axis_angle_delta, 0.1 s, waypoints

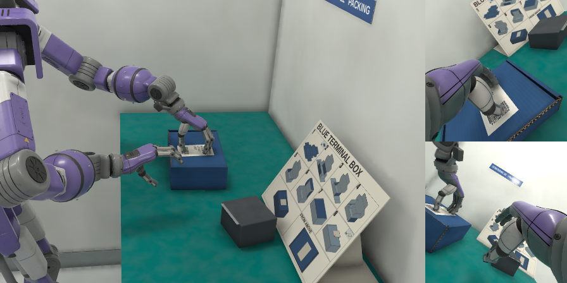R 396 -203 961, 74 6 -67, 67 5 74, 80, tips 15 -1 125, 21 94 126, 4 94 125, -13 95 121. L 539 -21 917, 1 -12 -99, -91 41 -6, 53, tips 15 -13 124, 21 -80 125, 4 -81 125, -12 -81 121. Base. Camera 97 -1344 1646, 32 84 -45, 94 -33 6

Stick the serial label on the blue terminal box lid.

right position: 0.1 0.0 0.0; rotation: 0.04 -0.75 -0.66 0.4; gripper: 7.9; thumb: 0.0 0.0 0.0; index: 0.0 0.0 0.0; middle: 0.0 0.0 0.0; ring: 0.0 -0.1 0.0
left position: 0.0 0.1 0.2; rotation: -0.65 -0.30 0.70 0.3; gripper: 5.2; thumb: 0.0 -0.1 0.0; index: 0.0 0.1 0.1; middle: 0.0 0.0 -0.1; ring: 0.0 0.0 0.0
base: 0.0 0.0 0.0
